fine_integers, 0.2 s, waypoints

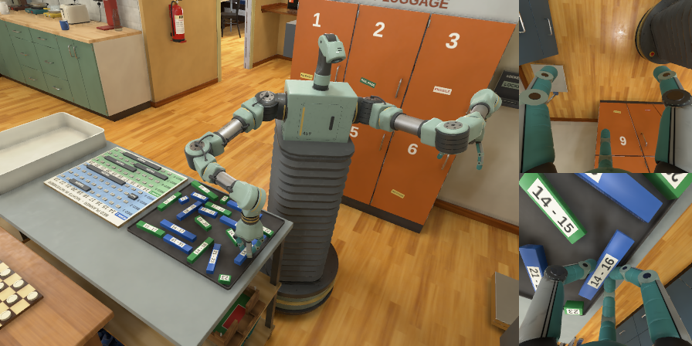R 514 -271 34, -1 0 -100, 54 84 -1, 16, tips 0 -23 147, 6 11 142, -6 11 142. L 183 582 256, 0 0 -100, 0 -100 0, 142, tips 0 82 147, 71 -41 147, -71 -41 147. Base. Camera 1302 -294 904, -83 5 -56, 2 100 6
51350,-27095,3406,-8771,-30118,92,1639,0,-2274,14669,609,1138,14157,-618,1137,14159,18256,58155,25581,31401,-1,-38,14210,0,8201,14657,7110,-4104,14652,-7110,-4104,14653,0,0,0

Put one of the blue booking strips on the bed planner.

50652,-27967,5891,-8303,-30242,104,141,0,-77,13561,-514,-269,13222,506,-270,13223,18224,58163,25581,31404,1,-42,14210,0,8202,14656,7111,-4105,14652,-7111,-4105,14652,-13,0,0
